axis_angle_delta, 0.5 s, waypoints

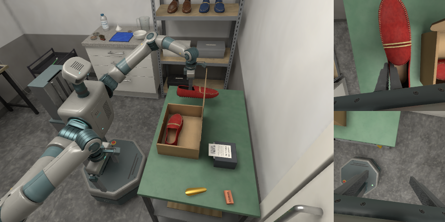R 350 -388 154, 0 0 -100, 0 -100 0, 128. L 643 310 120, 1 0 -100, 8 -100 0, 5. Base. Camera 726 -698 929, -18 68 -71, 98 19 -7

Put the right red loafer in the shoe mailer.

right position: 0.1 0.0 0.0
left position: -3.1 -3.0 4.2; rotation: -0.01 0.01 1.00 36.0; gripper: 0.0
base: 0.0 0.0 0.0
